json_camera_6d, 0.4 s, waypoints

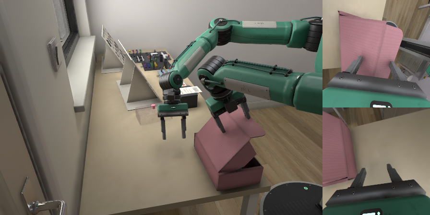R 48 107 941, 5 100 -5, -99 5 -11, 64. L 245 48 831, 45 74 51, 87 -50 -5, 83. Base. Camera 625, -3 -88 -48
{"right": {"position": [0.048, 0.107, 0.941], "rotation": [0.108, -0.055, -0.993, -0.993, 0.047, -0.110], "gripper": 0.064}, "left": {"position": [0.245, 0.048, 0.831], "rotation": [-0.219, -0.460, 0.860, 0.866, -0.497, -0.045], "gripper": 0.083}, "base": [0.000, 0.000, 0.000]}

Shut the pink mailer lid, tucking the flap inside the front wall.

{"right": {"position": [0.082, 0.162, 0.882], "rotation": [0.189, -0.036, -0.981, -0.974, 0.119, -0.192], "gripper": 0.068}, "left": {"position": [0.246, 0.054, 0.835], "rotation": [-0.220, -0.464, 0.858, 0.938, -0.342, 0.055], "gripper": 0.080}, "base": [0.000, 0.000, 0.000]}
